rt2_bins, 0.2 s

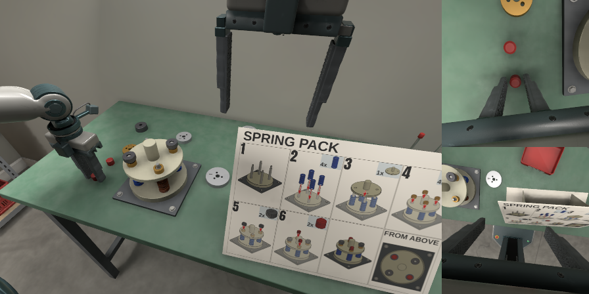R 440 44 338, 0 0 -100, 0 -100 0, 128. L 435 533 15, 0 0 -100, 0 -100 0, 36. Base. Head 17 41. Camera 135 28 521, 72 22 -66, 29 -96 0

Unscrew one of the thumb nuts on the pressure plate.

0 128 128 128 128 128 128 0 128 128 136 128 128 128 183 128 128 128 128 128
